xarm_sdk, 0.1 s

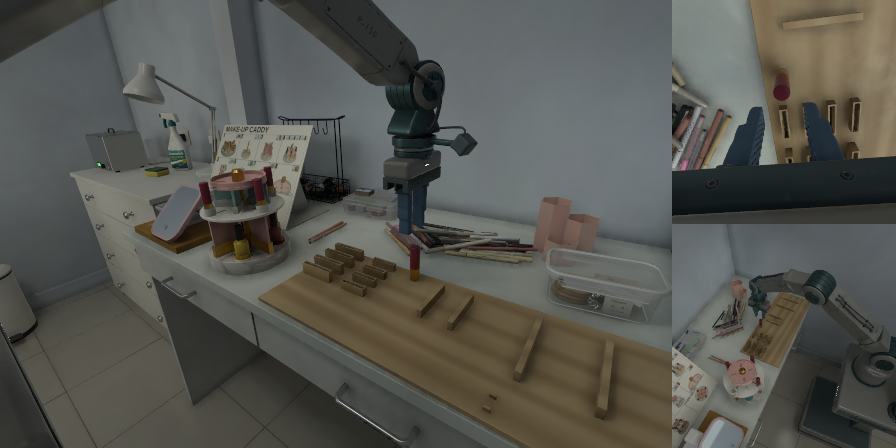R 678 -131 123, 0 0 -100, -100 7 0, 34. Base. Camera 177 -368 349, 72 59 -37, 61 -79 -7
arm.set_servo_cartesian([677.8, -130.8, 123.1, -179.9, 0.0, -94.3])
arm.set_gripper_position(266)
base.move(0.0, 0.0, 0.0)

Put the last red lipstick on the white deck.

arm.set_servo_cartesian([678.7, -136.9, 107.3, -179.8, -0.4, -95.4])
